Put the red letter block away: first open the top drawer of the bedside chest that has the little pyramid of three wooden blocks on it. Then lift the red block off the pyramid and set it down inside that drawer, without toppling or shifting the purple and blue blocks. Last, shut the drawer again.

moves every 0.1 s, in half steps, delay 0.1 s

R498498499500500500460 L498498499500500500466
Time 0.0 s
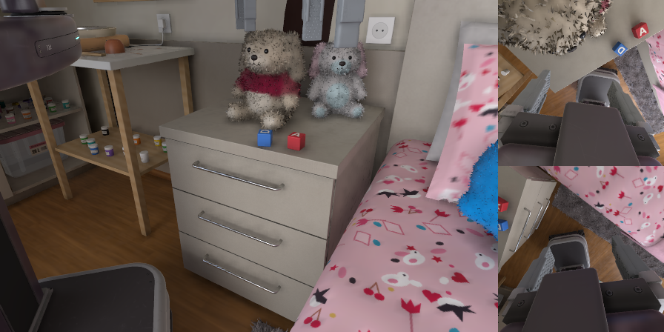C526 R530515369501600500524500403094e470425358 L500518483501600500523500403094e444426461

R495504504501502498460 L499500495500498500500
R487512513500504496460 L504504486501496498500
R479526527501508494467 L508510475501492498500
R470538538502512492500 L512516463501488498500
R463552550504516489500 L517524452501484498500
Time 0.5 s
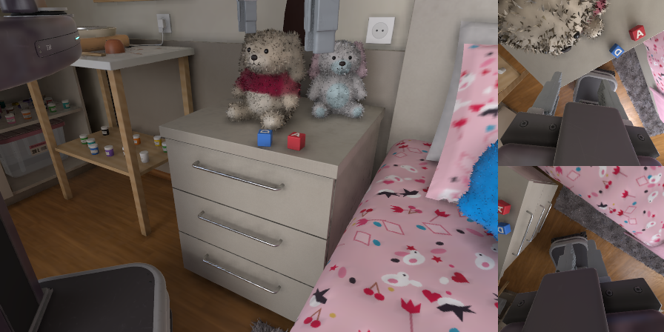C526 R527519373504600501520500402022e469424359 L502520479501600501527500404060e445427460

R457562561508520486500 L522530443502480497500
R451570566511522486500 L524534440502478497500
R450570568511522486500 L526536441502478497500
R452570569513522487500 L526538444503478495500
R452572569516520489500 L530542446503476495500
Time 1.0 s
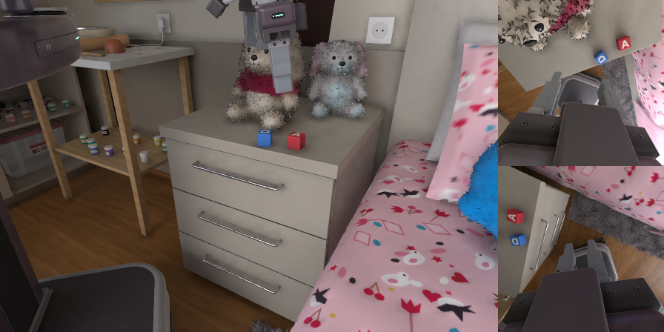C526 R516537390517598506501506400022e466426368 L508529465503600503545501411060e450431453

R455572569518520490500 L531544448502476497500
R454574570518520490500 L530546450502476497500
R456574570519520491500 L532548454503476495500
R455574571520520493500 L533550457503476495500
R453576575522520494500 L533554459501476494500
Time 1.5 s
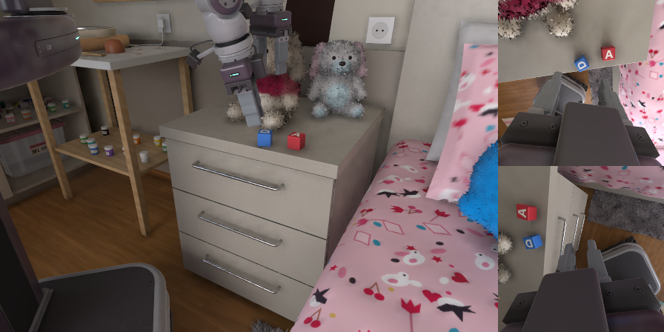C526 R505557408527595517484522404022e467436382 L517541452505600507564502423060e458441445

R457578572524520495500 L533554464501476494500
R462580568525518496500 L534556469503476495500
R462584568526518499500 L535558472503476495500
R466586566526518499500 L532554477503478495500
R471586564526516499500 L527546481502482497500
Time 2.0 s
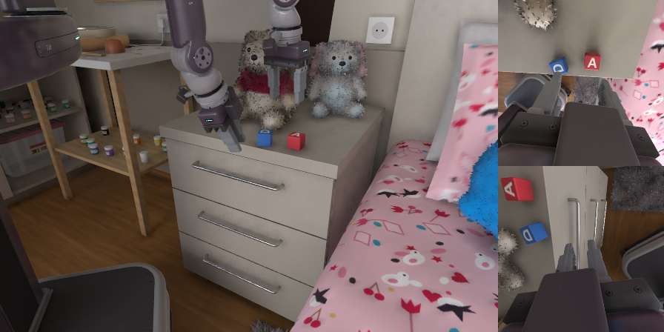C526 R495578426533589531469541415022e466457397 L526556443506599510579501439060e466457439

R479582555525514501500 L521536489500486496500
R488570544520512502500 L516524493500490496500
R495554532515510502500 L509514496501494498500
R499540521512508500500 L504508498
R503526511507504500500 L501502498500498500500
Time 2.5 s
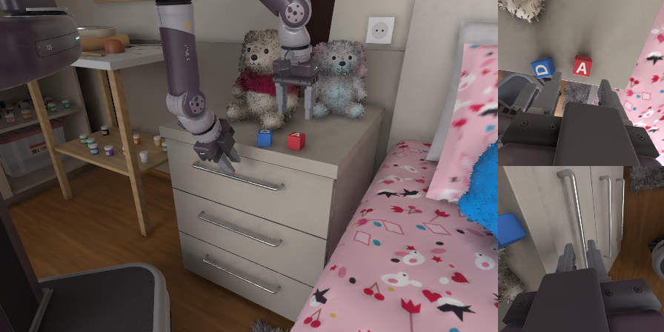C526 R491597438537583542458555427022e462480405 L531564441507599512585500448060e469469436

R501514505505502499500
R501506503
L498498499
R500498500500500500500
hold
hold
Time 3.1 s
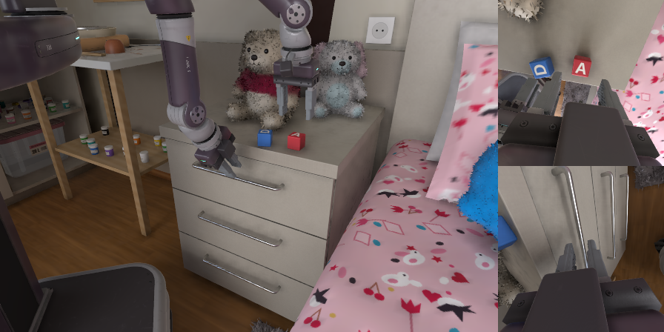C526 R492600440538582544457557430022e462485405 L531564440507599512586500448060e469470436

hold
hold
R498496499 L497496498
hold
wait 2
R510514503
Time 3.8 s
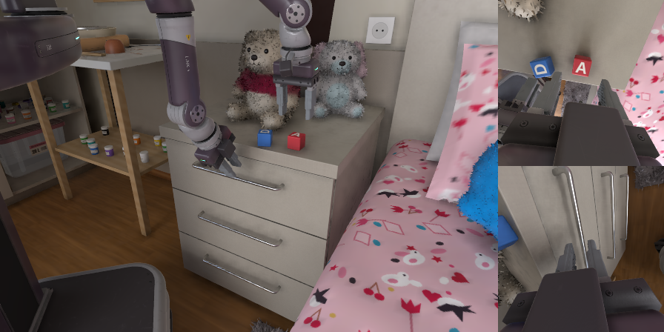C526 R492600440538582544457557430022e462485405 L531564440507599512586500448060e469470436

R521532508
R531550514
R535558519
R533556519
R525544517
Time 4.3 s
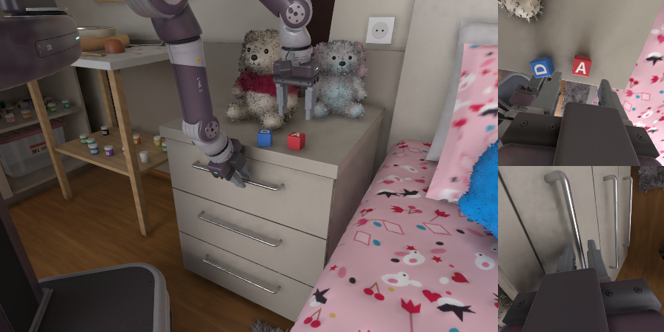C526 R499611443537582543457557430022e463496403 L531564440507599512586500448060e469470436

R518532513
R511522509
R508516507
R508516507
R508518507
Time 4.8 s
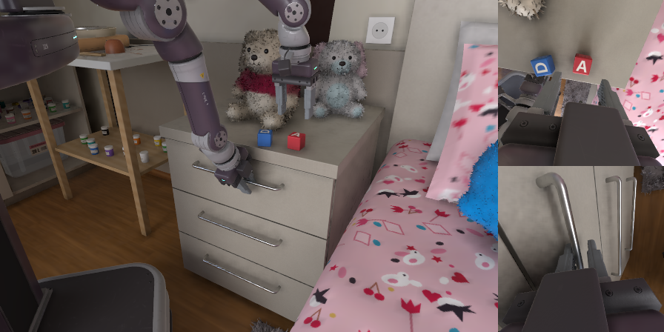C526 R502616445537582544457557430022e463505401 L530564440507599512586500448060e469470436

L501500503
hold
hold
R505506503
R503496499
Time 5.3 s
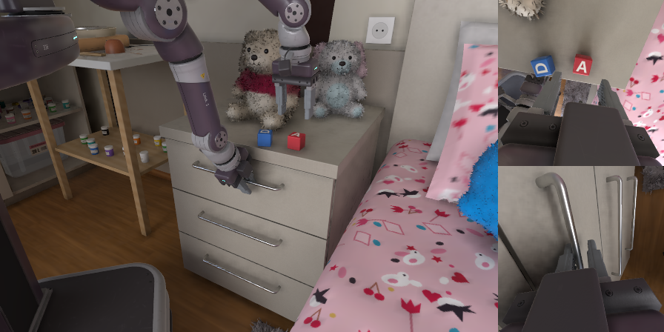C526 R502616445537582544458557430022e463505401 L531564440507599512586500448060e469470436

R499488497
R496482495
R498480496 L497496498
hold
hold
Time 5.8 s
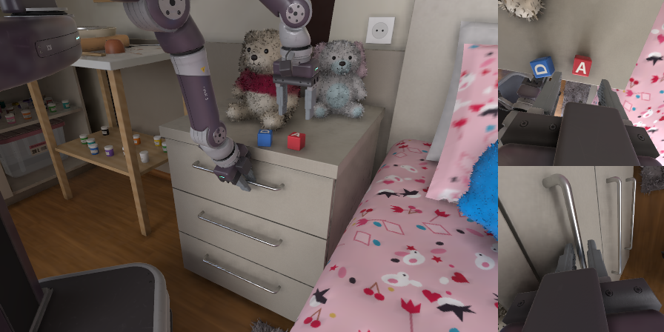C526 R501614445537582544457557430022e464501402 L531564440507599512586500448060e469470436

L498498499
R498498499
hold
hold
hold
R498498499500500500478
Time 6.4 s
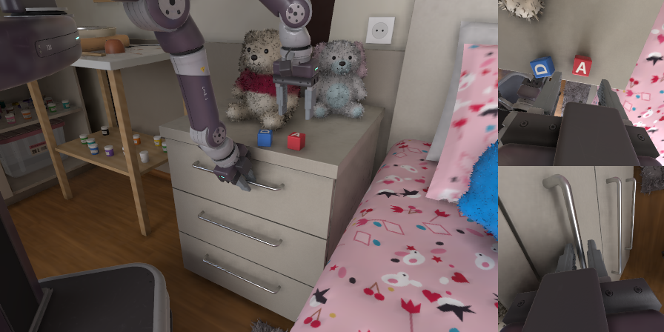C526 R501614445538582544457557430022e463501402 L531564440507599512586500448060e469470436

hold
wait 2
R496500495
R492502490
R485502477
R476504462
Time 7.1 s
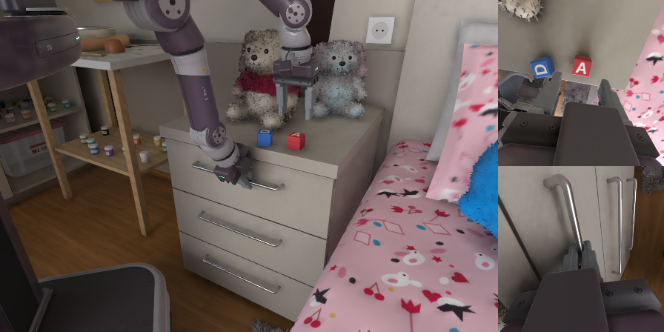C526 R501613445538582544458557430009e463501402 L531564440507599512586500448060e469470436

R467504450
R461504440
R455504431
R452504425
R448504418
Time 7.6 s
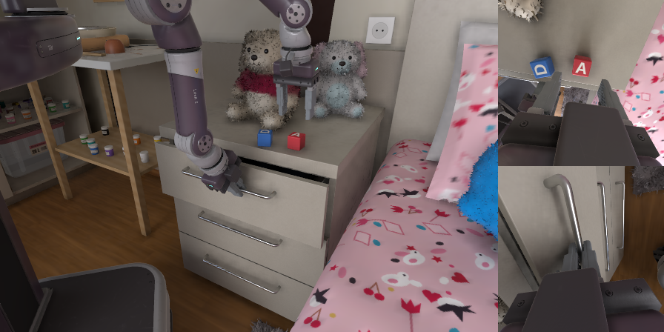C526 R494613433538581545458558430010e465498400 L531564440507599512586500448060e469470436

R447504417
R448504418e513506478 L498508499
R448504418e515510474 L501526503
R447504417e515514467 L501546505
R447504420 L503562506501502498500
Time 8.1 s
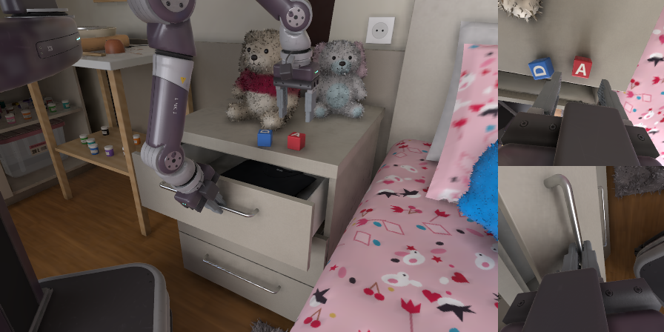C526 R483614414538581545458558430010e468499394 L531567441506599512586501448060e469472436

R448504423 L503566506
R455504434 L503558506
R464504446 L501544505
R471504459 L502532504
R478504471 L501518503
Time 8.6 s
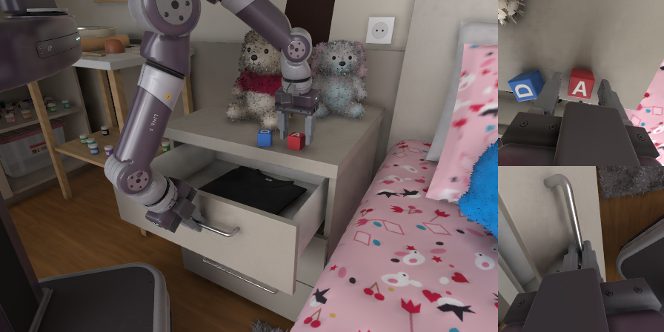C526 R473614397538581545458558430009e471503384 L532582443507599512585501448060e469489437

R484504479 L499510502
R487504483 L500504500
hold
L498498499
hold
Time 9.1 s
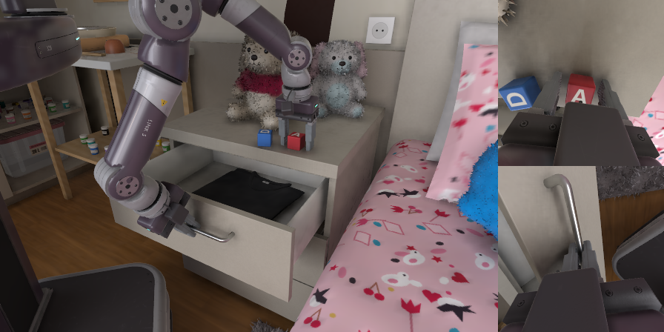C526 R471614394538581544458558430009e472504381 L533586443507599512585500448060e469494438

hold
L498496499500500500460
L498496499500500500460
L497498498500500500460
L497498498500500500490
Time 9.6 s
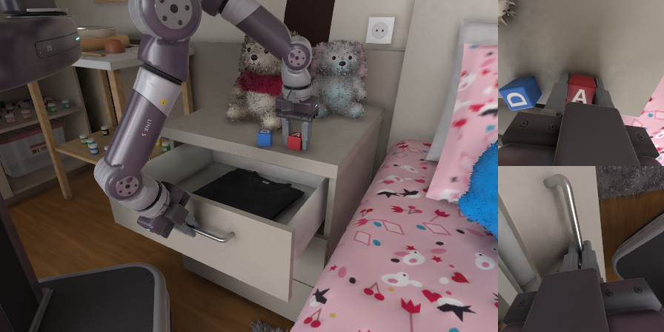C526 R471614394538581544458558430009e472504381 L533586443507599512585500448040e469494438

L497490498500500500490
L498478499500500500490
L498460499
L498444499
L483432501
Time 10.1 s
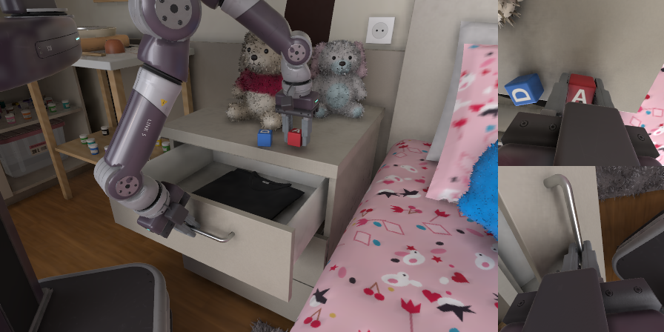C526 R471614394538581544458558430009e472504381 L533582443507599512585500448040e469489438

L456432504
L428446508
L408470510
L398490512
L395498512
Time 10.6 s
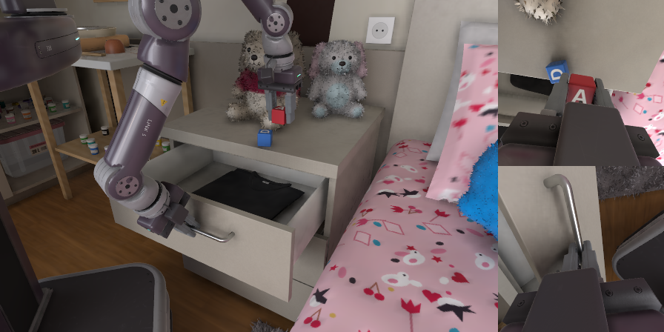C526 R471614394538581544458558430009e472504381 L520568445508599512585499448040e466462439

L393500511
L393498511
L395498512
L395500512
L398510512
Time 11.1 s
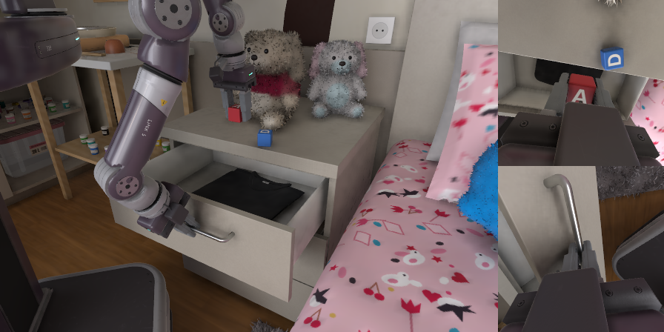C526 R471614394538581544458558430009e472504381 L493568448508599512585499448040e457449441

L403528510
L423554508500498500500
L456578504
L478594501
L491600499
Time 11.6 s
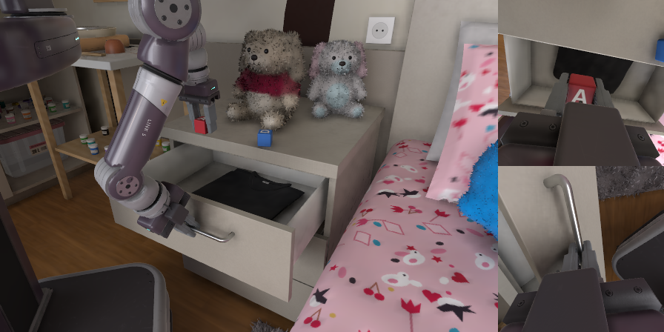C526 R471614394538581544458558430009e472504381 L472579451507599511586500448040e447456443

L497600498
L499600497
L499600497
L501602498
L501594498
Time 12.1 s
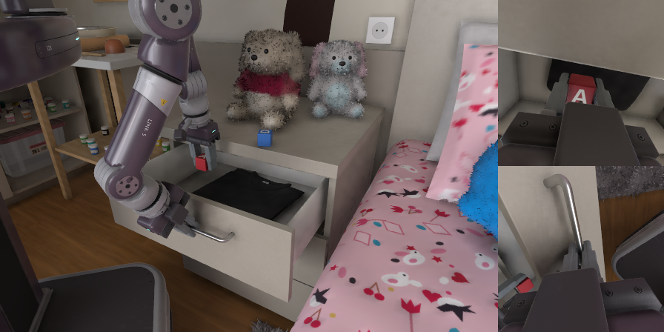C526 R471614394538581544458558430009e472504381 L471606451507599511586500449040e448482443

L501578498
L501562498
L501542498
L500528500
L500514500
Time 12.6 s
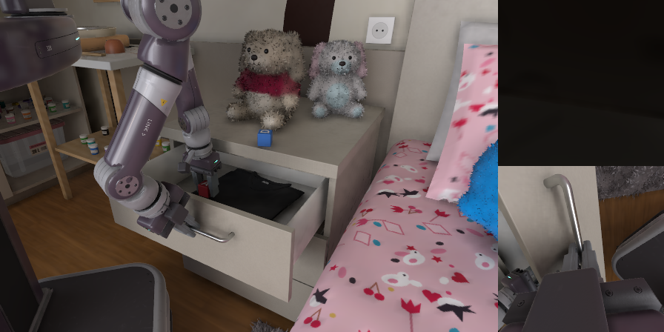C526 R471614394538581544458558430009e472504381 L471626451507599511586500448040e447502443

L501506498
hold
L498500499
hold
hold
L498500499
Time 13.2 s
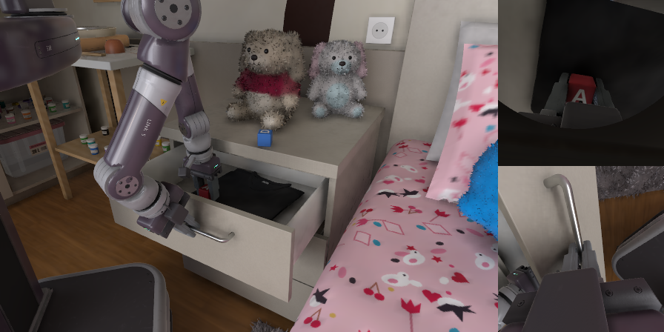C526 R471614394538581544458558430009e472504381 L471628451507599511586500448040e447505443

L498504499
L500508500
L501510498
L501510498
R498498499500500500500 L498498499
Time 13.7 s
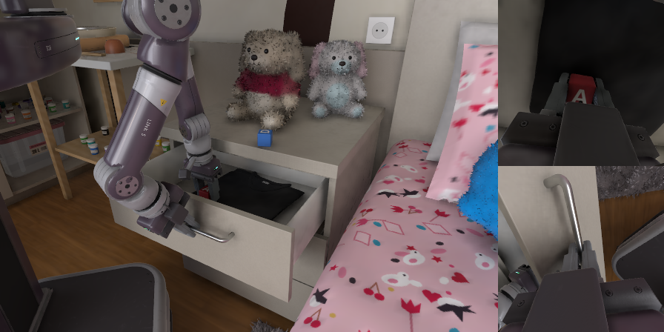C526 R471614394538581544458558430009e472504381 L471630451507599511586500448040e447506443

hold
hold
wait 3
L500498500500500500519
hold
L498498499
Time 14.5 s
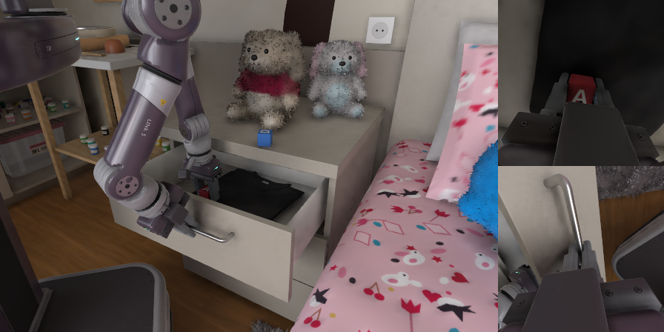C526 R471614394538581544458558430009e472504381 L471629451507599511586500448040e447506443

hold
hold
hold
hold
L498486499
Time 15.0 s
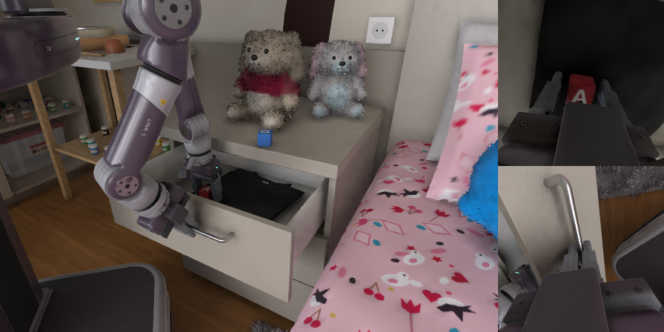C526 R471614394538581544458558430009e472504381 L471629451507599511586500448059e447506443

L498468499
L500446500
L500426500
L500410500
R500498500 L498402499
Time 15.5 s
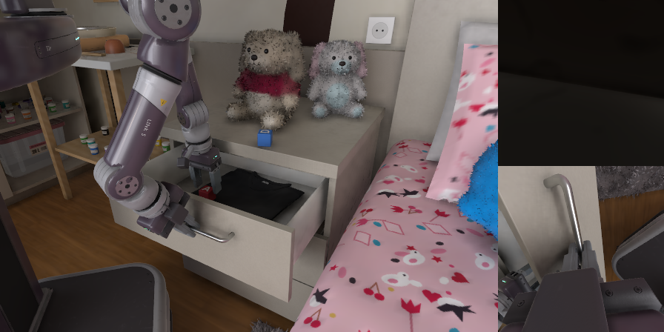C526 R471614394538581544458558430009e472504381 L471619451508599511586499448059e446496443

R503498506 L497398501
R510498515 L497396501
R518498532 L497396501
R530498548 L496396500
R539498563 L484402504
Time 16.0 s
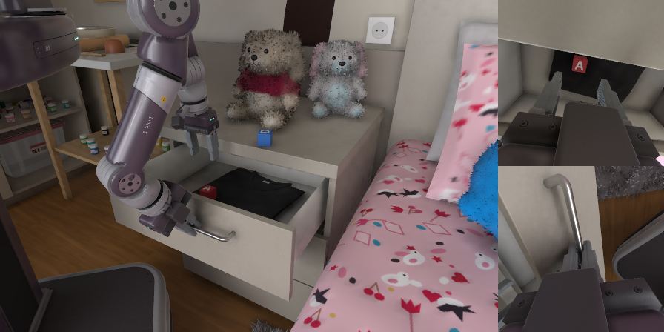C526 R472614396538582543457557430009e471502383 L471592451508599512586499448059e445470443

R545500573 L471408506
R552500582 L458426508e467424504
R554500585 L450448510e462446505
R555498588 L455470508e466468503
R555498588 L466482506e478478501
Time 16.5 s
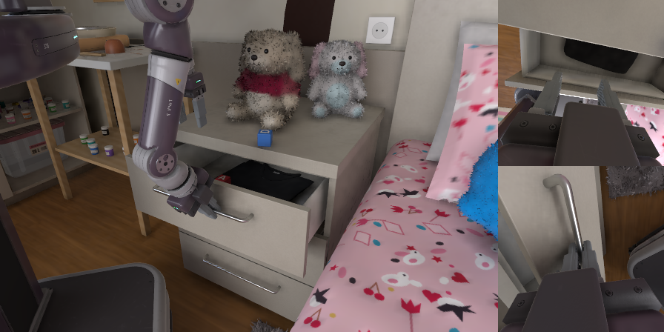C526 R482614413538582543457557430010e467498394 L463571452508599511586499448059e437449444

R555498591 L479488504
R555498588 L489492503
R549498578 L495498501
R544496568
R534496553 L500500500
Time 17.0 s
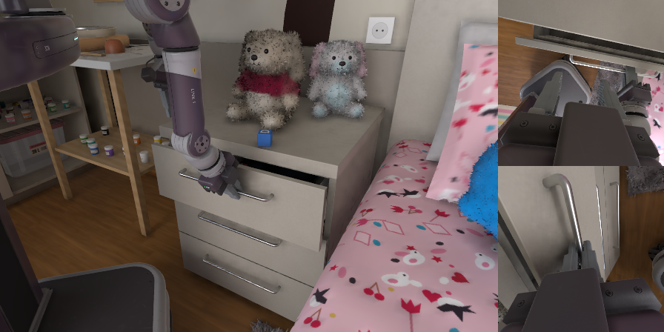C526 R495614434537582543457557429010e465499400 L457568453508599512586499448059e433445444

R528496542
R521496531
R515496523
R511496516
R511496513
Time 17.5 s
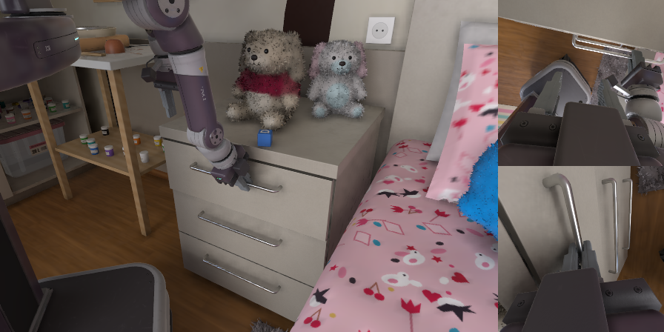C526 R500614443537582543457557430009e464501402 L458569453507599512586500448059e433445444

hold
R507496509
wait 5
R507496509
R507496511
R509496512
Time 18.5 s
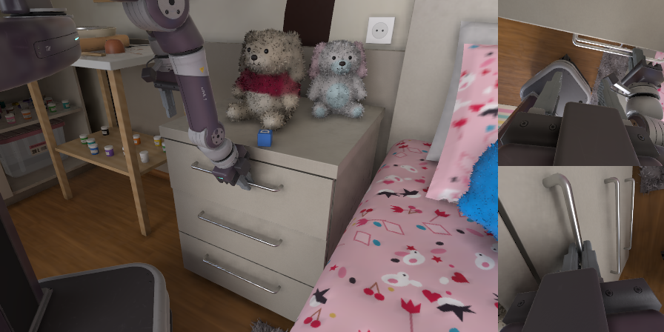C526 R501614444538582544457557430009e464501402 L458569453507599511586500448059e433445444

hold
R507496511
hold
R509496512
hold
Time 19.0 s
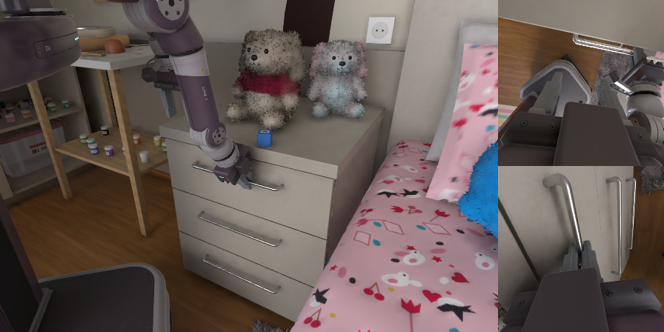C526 R501614445538582543457557430009e464502402 L458569453507599512586500448059e433445444

R509496512
R509496512
R500498500500500500500
R500498500501500498500
hold
hold
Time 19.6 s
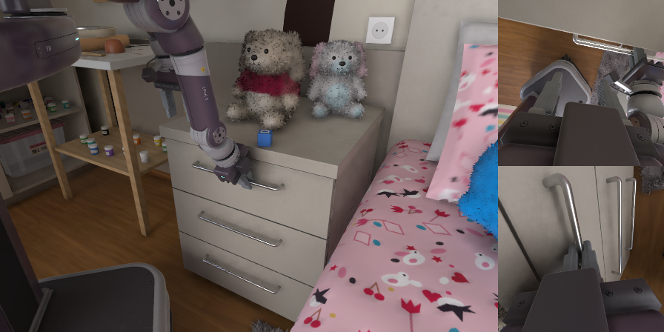C526 R501614445537582543457557430009e464501402 L458569453507599511586500448059e433445444

hold
hold
R500496500501500498512
R501494498
R498494496
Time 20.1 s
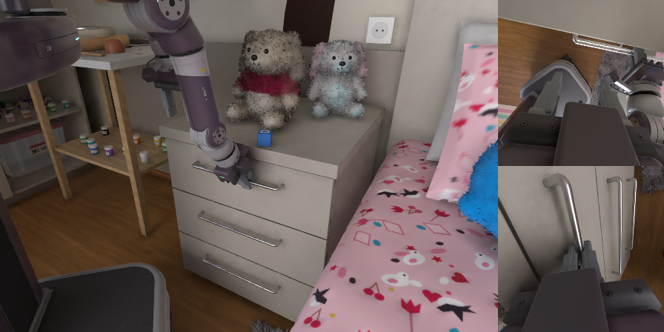C526 R502614445538582544458557430021e464502402 L458569453507599511586500448059e433445444

R496492495
R492490493
R490486489
R487472483
R480460474
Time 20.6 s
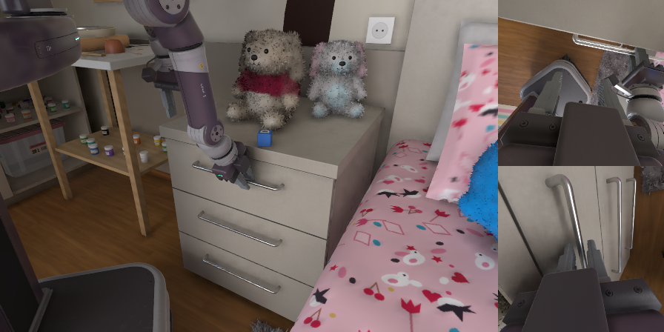C526 R500611444538581544458558430021e464499403 L458569453507599511586500448059e433445444

R470446464
R464440455
R465444456
R470456461
R478468471
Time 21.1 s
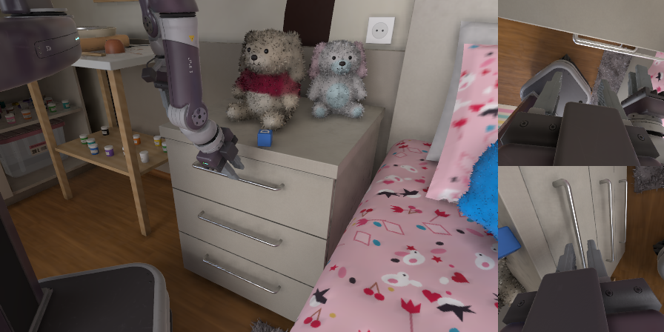C526 R493598435538581544458558430021e465483402 L458569453507599511586500448059e433445444

R483478478
R491486488
R495492492
R496496495
hold
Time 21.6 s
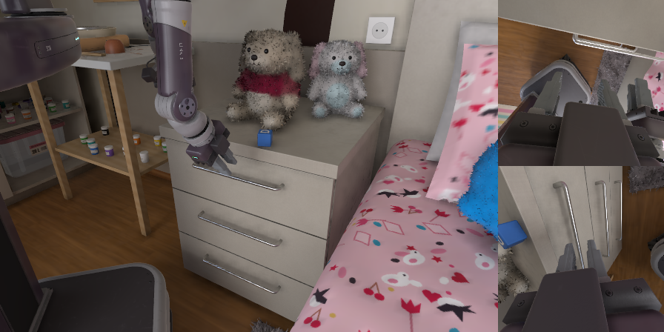C526 R489593430538581544458558430021e465477401 L458569453507599511586500448059e433445444

hold
hold
hold
hold
hold
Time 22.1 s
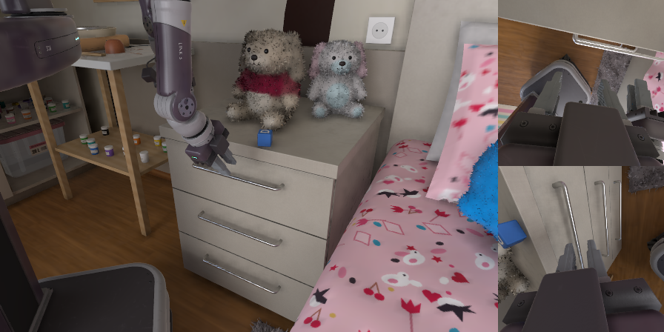C526 R489593429538581544458558430021e465477401 L458569453507599511586500448059e433445444

hold
hold
hold
hold
hold
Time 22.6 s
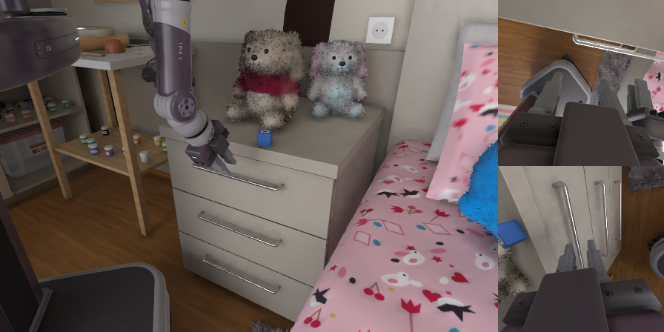C526 R489593429538581544458558430021e465477401 L458569453507599511586500448059e433445444

done
